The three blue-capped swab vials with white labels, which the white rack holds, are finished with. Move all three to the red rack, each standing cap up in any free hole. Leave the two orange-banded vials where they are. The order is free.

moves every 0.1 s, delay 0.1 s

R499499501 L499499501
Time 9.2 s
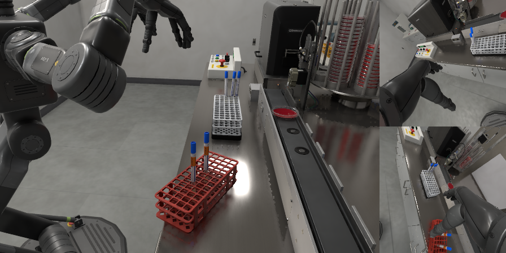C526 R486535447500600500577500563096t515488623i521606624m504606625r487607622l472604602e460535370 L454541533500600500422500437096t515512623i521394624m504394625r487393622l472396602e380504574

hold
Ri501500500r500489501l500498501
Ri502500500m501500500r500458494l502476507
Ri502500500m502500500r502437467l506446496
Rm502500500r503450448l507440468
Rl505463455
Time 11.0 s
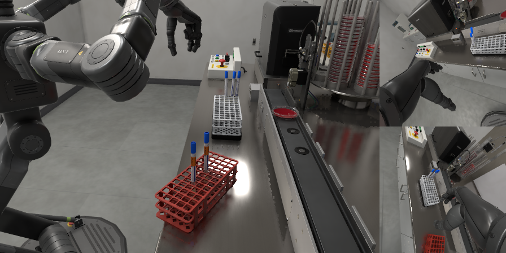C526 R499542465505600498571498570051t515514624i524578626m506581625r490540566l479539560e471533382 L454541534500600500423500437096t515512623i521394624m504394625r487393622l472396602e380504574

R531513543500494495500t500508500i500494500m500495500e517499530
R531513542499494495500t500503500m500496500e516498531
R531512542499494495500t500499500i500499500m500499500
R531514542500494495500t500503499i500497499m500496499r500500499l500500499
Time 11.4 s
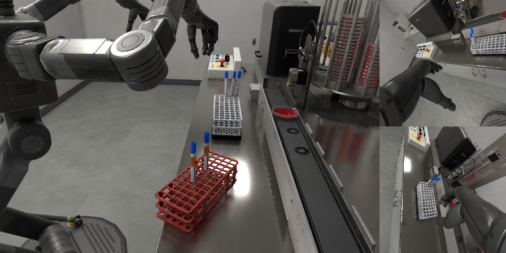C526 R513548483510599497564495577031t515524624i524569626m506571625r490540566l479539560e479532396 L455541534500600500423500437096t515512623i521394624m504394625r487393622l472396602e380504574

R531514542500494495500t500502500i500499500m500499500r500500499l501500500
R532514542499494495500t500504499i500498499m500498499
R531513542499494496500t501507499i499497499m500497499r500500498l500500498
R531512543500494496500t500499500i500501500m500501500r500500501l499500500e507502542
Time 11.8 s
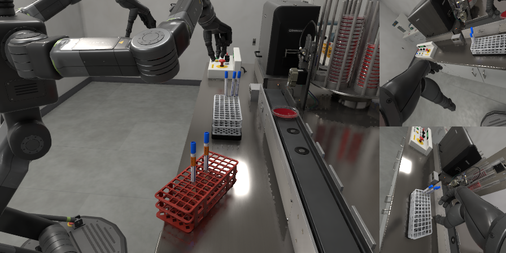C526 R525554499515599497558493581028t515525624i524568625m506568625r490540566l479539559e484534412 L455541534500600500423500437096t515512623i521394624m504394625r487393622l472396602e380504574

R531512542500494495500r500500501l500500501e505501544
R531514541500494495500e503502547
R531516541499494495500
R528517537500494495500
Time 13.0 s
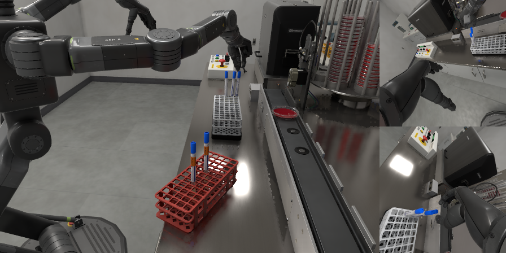C526 R551571533526597498543490590029t515525624i524568625m506569625r490540566l479539560e484538449 L455541533500600500423500437096t515512623i521394624m504394625r487393622l472396602e380503574

hold
R498497500
R497496500
hold
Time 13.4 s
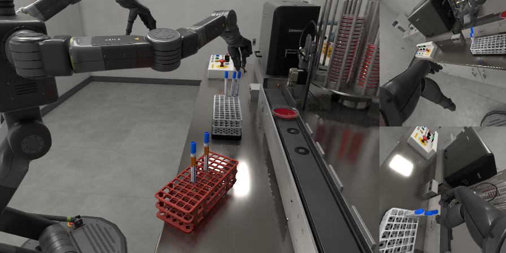C526 R551571533526597498543490590029t515525624i524568625m506569625r490540566l479539560e484538449 L455541534500600500423500437096t515512623i521394624m504394625r487393622l472396602e380503574

hold
hold
R498504500t500504500i500496500m500496500
R498509499
R499515499t500504500i500495500m500496500
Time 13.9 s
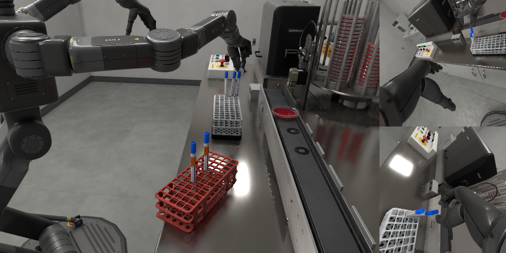C526 R551572533526597498543490590025t515527624i524567625m506567625r490540566l479539560e484539449 L455541534500600500423500437096t515512623i521394624m504394625r487393622l472396602e380503574

R499517499t500503500i500495500m500496500
R498514500t500503500i500495500m500496500
R498508500t500503500i500495500m500496500
R498503500t500503500i500495500m500496500 L498499500
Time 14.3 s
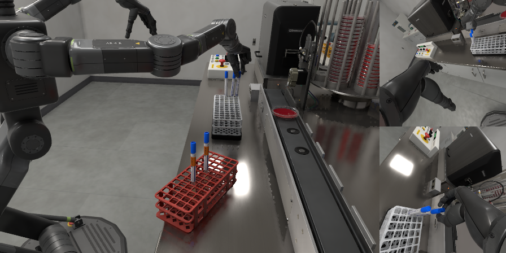C526 R551579533526597498543490590015t515531624i524560625m506562625r490540566l479539560e484542448 L455541534500600500423500437096t515512623i521394624m504394625r487393622l472396602e380503574

Rt500503500i500495500m500496500
Rt500503500i500495500m500496500
Rt500503500i500495500m500495500
R499493500t500499500i500495500m500495500
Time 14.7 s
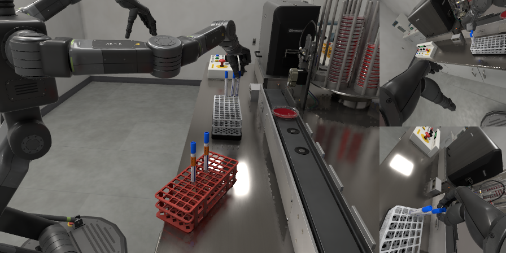C526 R551579533526597498543490590008t515533624i524555626m506557625r490540566l479539560e484543448 L455541534500600500423500437096t515512623i521394624m504394625r487393622l472396602e380503574

R498486500t500502499i499498499m500500499
R498476500t500504499r500500498l500500498
R498469500m500501499
R498466500r500500497l500500498e499479506
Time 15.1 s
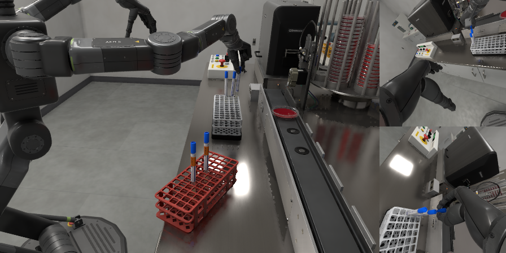C526 R551575533526597498543490590007t515533624i524553625m506556625r490540566l479539559e484541448 L455541534500600500423500437096t515512623i521394624m504394625r487393622l472396602e380503574

R498469500r500501498l500500498e498482506
R498475500e499487508
R498483501
R499490500
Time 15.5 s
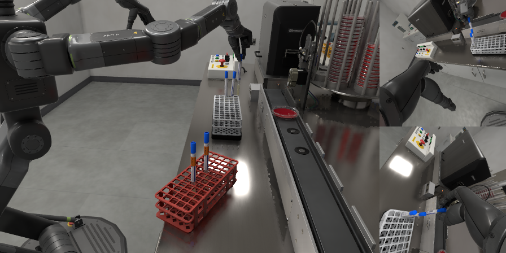C526 R551562533526597498543490590007t515534624i524554625m506557625r490541563l478539557e484534450 L455541534500600500423500437096t515512623i521394624m504394625r487393622l472396602e380503574

hold
hold
R498499500
hold
hold
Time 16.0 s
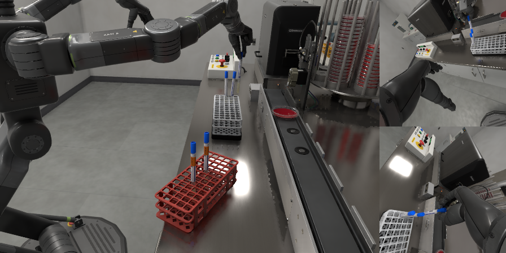C526 R551560533526597498543490590007t515534624i524554625m506557625r490541563l478539557e483533451 L455541534500600500423500437096t515512623i521394624m504394625r487393622l472396602e380503574

R498499500
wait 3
R497499494
R495498487
R493497475
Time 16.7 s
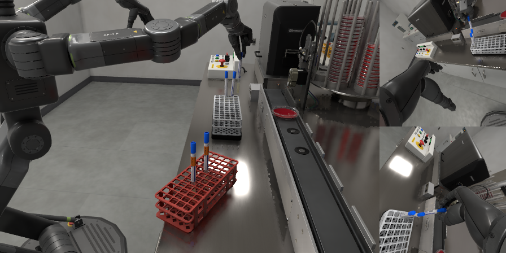C526 R551560532526597498543490590007t515534624i524554625m506557625r490541563l478539557e484533450 L455541534500600500423500437096t515512623i521394624m504394625r487393622l472396602e380503574

R490497464500501500500
R488497453
R487496447500502501500
R486497445500503501500e496502444
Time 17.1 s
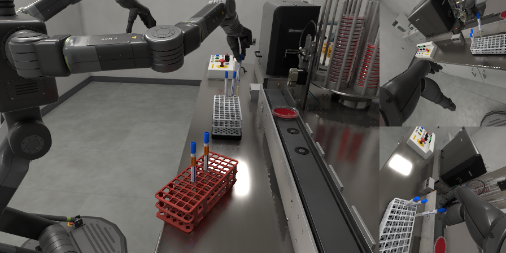C526 R548560518527596498544490589007t515534624i524554625m506557625r490541563l478539557e486535432 L455541534500600500423500437096t515512623i521394624m504394625r487393622l472396602e380503574

R486498444e492500444
R486498445500502500500
R486498445499503501500
R486498445499503501500
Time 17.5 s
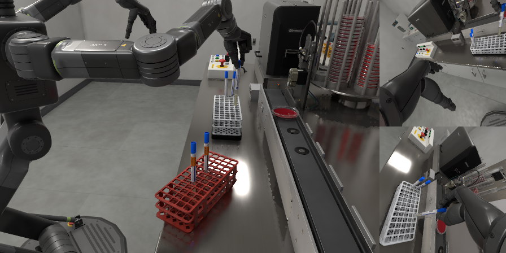C526 R543560494527596498547489588007t515534624i524554625m506557625r490541563l478539557e484536408 L455542533500600500422500437096t515512623i521394624m504394625r487393622l472396602e380504574

R486500444500502501500
R486500445500502501500
R487500445500502500500
R487500445499503500500
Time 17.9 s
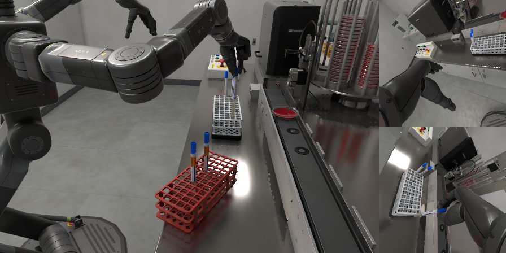C526 R538560470526596497550490586007t515534624i524554625m506557625r490541563l478539557e475538388 L455541533500600500422500437096t515512623i521394624m504394625r487393622l472396602e380504574

R486500444
R486500445500502501500
R486501445500503501500
R487501445
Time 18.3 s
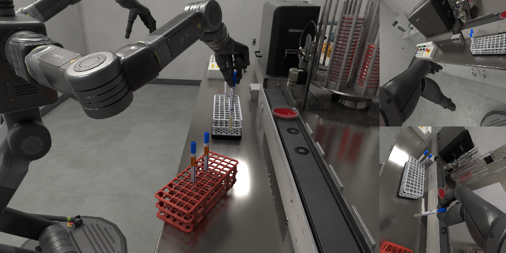C526 R533561446526596495553490584007t515534624i524554625m506557625r490541563l478539557e462538371 L455541534500600500422500437096t515512623i521394624m504394625r487393622l472396602e380504574

R487501445500502500500
R487503445500503500500
R487504446e464501480
R488506452e467502484
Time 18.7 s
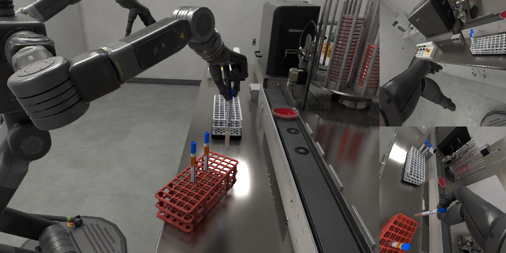C526 R529562426526596495556490582007t515534624i524554625m506557625r490541563l478539557e445537359 L454541533500600500422500437096t515512623i521394624m504394625r487393622l472396602e380504574

R490507461500501500500e475504489
R493507473e482502493
R496504484e489500496
R498503494e497501499
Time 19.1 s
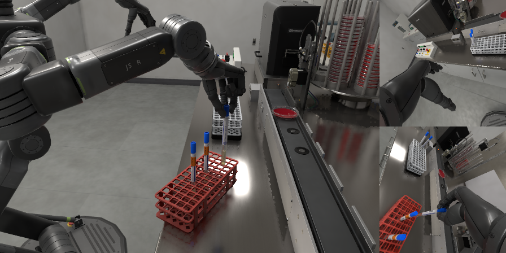C526 R524565405526596494557489581007t515534624i524554625m506557625r490541563l478539557e433538353 L454541533500600500423500437096t515512623i521394624m504394625r487393622l472396602e380504575

R500500499
hold
hold
hold
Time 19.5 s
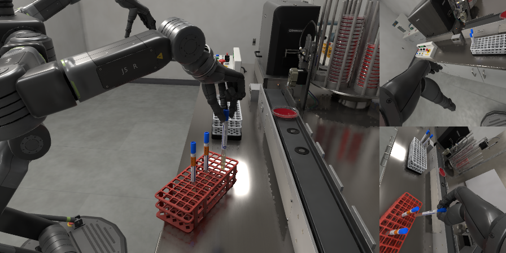C526 R524566403526596494557490581007t515534624i524554625m506557625r490541563l478539557e432539353 L454541533500600500423500437096t515512623i521394624m504394625r487393622l472396602e380504575

hold
R500499502
hold
R500498502
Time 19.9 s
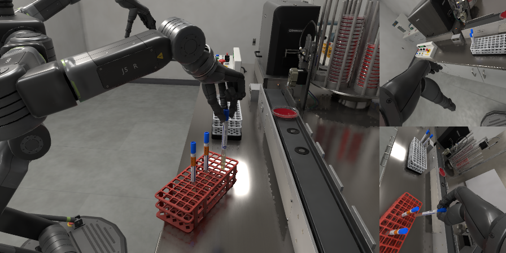C526 R524566403526596494557490581007t515534624i524554625m506557625r490541563l478539557e433539353 L454541533500600500423500437096t515512623i521394624m504394625r487393622l472396602e380504575

hold
hold
R500499501
hold
R499501502499500500500
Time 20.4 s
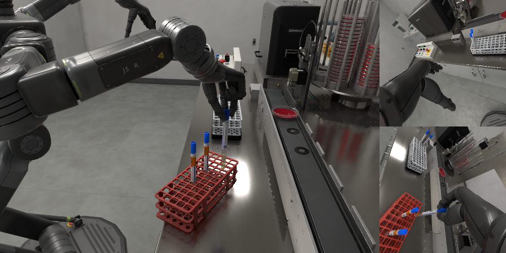C526 R525566403526596494558490581007t515534624i524554625m506557625r490541563l478539557e433539353 L454541533500600500423500437096t515512623i521394624m504394625r487393622l472396602e380504575

R499505503498500500500
R499508503
R499510502
R499514501
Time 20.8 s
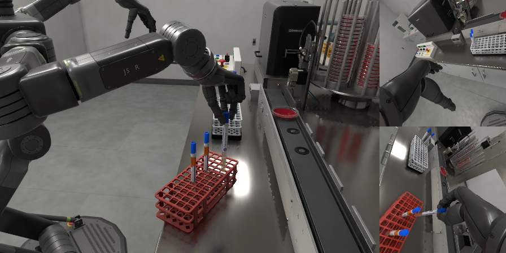C526 R524568404526596492558491581007t515534624i524554625m506557625r490541563l478539557e433538353 L454541533500600500423500437096t515512623i521394624m504394625r487393622l472396602e380504575

R499520501
R499524501
R500523501
R500520501
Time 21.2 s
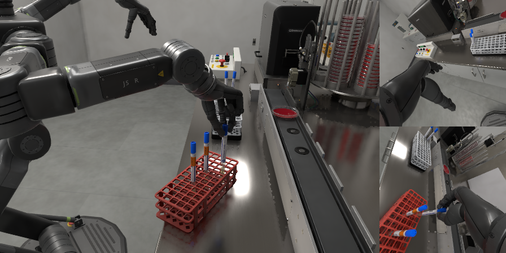C526 R524577404526596492558491581007t515534624i524554625m506557625r490541563l478539557e431538352 L454541533500600500423500437096t515512623i521394624m504394625r487393622l472396602e380504575

R499515501
R499509501
hold
hold
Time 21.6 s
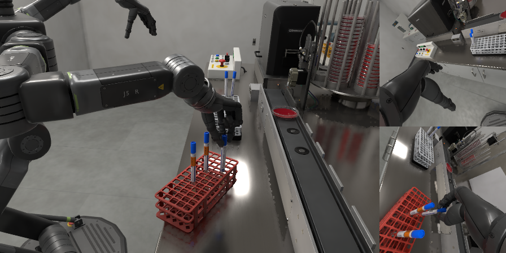C526 R524583404526596492557491581007t515534624i524554625m506557625r490541563l478539557e431538352 L454541533500600500422500437096t515512623i521394624m504394625r487393622l472396602e380504575

hold
hold
R500499501t501501500i500499500
R500500501t500499500i500499500m500499500
R500499502i500501500m500501500
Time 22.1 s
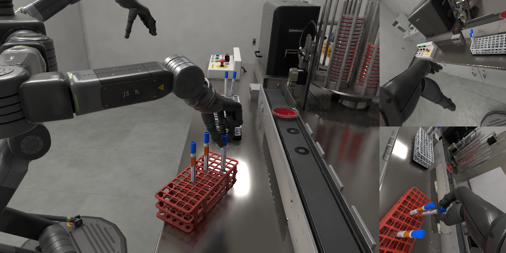C526 R524583404526596492558491581007t515533624i524554626m506557625r490541563l478539557e431538352 L454541533500600500423500437096t515512623i521394624m504394625r487393622l472396602e380504575

R499496502t500498500i500502500m500502500
R499492501t500498500i500503500m500503500
R499485501t500497500i500504500m500504500
R500474502t500492500i500512500m500509500r500500502l500500502
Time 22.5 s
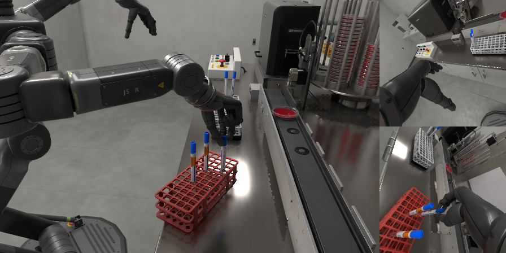C526 R524582404526596492557491581012t515531624i524556626m506559625r490541563l478539557e431538352 L454541533500600500423500437096t515512623i521394624m504394625r487393622l472396602e380504575

R500464507t500494500i500512500m500508500
R502463522500500501500m500506500e517501506
R504469538i500503500r500500502l501500501e526501510
R507481550501500502500e534500515
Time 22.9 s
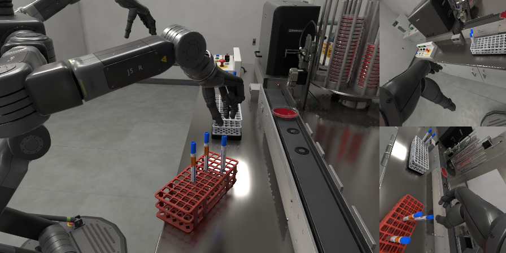C526 R525568410525597493558491581028t515525624i524569626m506568625r490541565l478539558e434538353 L454541533500600500423500437096t515512623i521394624m504394625r487393622l472396602e380504575

R507492556502501503500r500499501
R507498558502501502500l500500501
R506499558502500502500
R506500557503500502500
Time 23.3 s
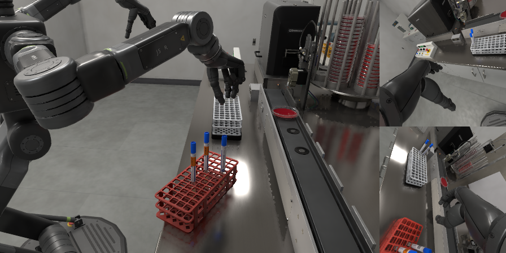C526 R528565433522598495559491581029t515525624i524569626m506568625r490540566l479539559e449537361 L454541533500600500423500437096t515512623i521394624m504394625r487393622l472396602e380504575

R506499557503501502500
R506499557503501502500
R506499558502500503500
R507499557502500503500
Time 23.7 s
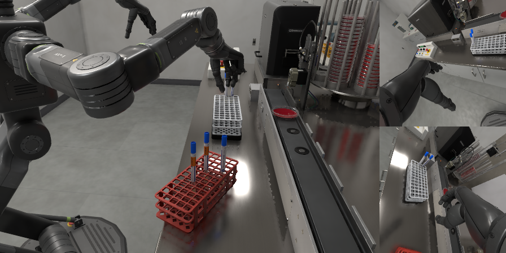C526 R530565457518598499560490580029t515525624i524569626m506568625r490540566l479539560e464538373 L454541533500600500423500437096t515512623i521394624m504394625r487393622l472396602e380504574

R506499557503501502500
R505499556503501502500e525499540
R505499556502500502500e523498543
R506498557502500501500e521497546
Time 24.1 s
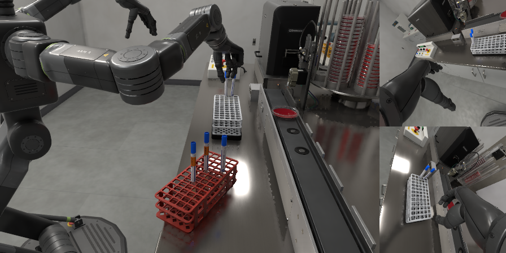C526 R533566481513599502561491579029t515525624i524569626m506568625r490540566l479539560e477539391 L455541534500600500423500437096t515512623i521394624m504394625r487393622l472396602e380504574

R506499557503501501500
R506498556503501502500
R505498556503500502500
R505499556503500502500
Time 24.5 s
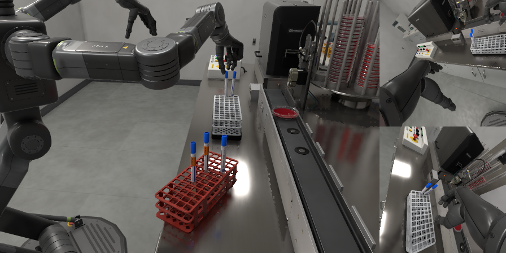C526 R535566503510599504562490578029t515525624i524569626m506568625r490540566l479539560e485538412 L455541534500600500423500437096t515512623i521394624m504394625r487393622l472396602e380504574

R505500555502501502500
R505503549502501501500
R504507541
R502510524
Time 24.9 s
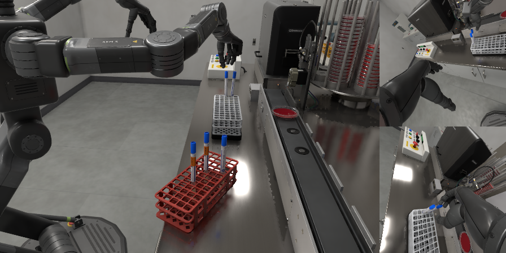C526 R538567528506600507562490578029t515525624i524569626m506568625r490540566l479539560e486538434 L455541534500600500423500437096t515512623i521394624m504394625r487393622l472396602e380503574

R500509510
R500505502
hold
hold
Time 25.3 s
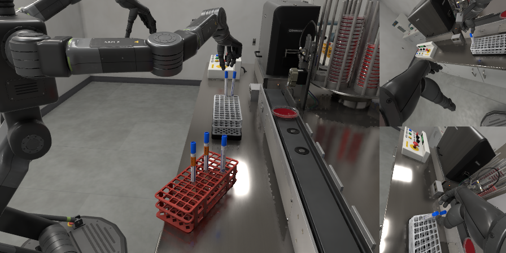C526 R538571533507599508562490577029t515525624i524569626m506568625r490540566l479539560e486540441 L455541533500600500423500437096t515512623i521394624m504394625r487393622l472396602e380503574

R498499500
R498500500t500503500i500496500m500498500
R498504499t500505500i500494500m500496500e500499497
R498509498t500505500i500494500m500496500
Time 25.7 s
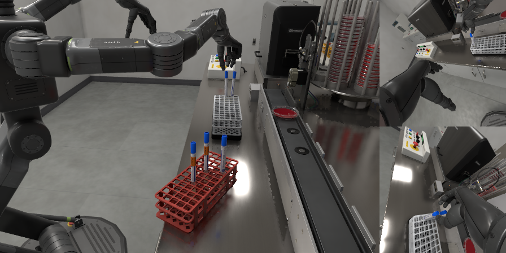C526 R538571533507599508562490577026t515526624i524567626m506567625r490540566l479539560e486540441 L455541534500600500423500437096t515512623i521394624m504394625r487393622l472396602e380503574

R499514498t500505500i500494500m500496500
R498517499t500504500i500494500m500496500
R498514500t500504500i500494500m500496500
R498508501t500504500i500494499m500496500
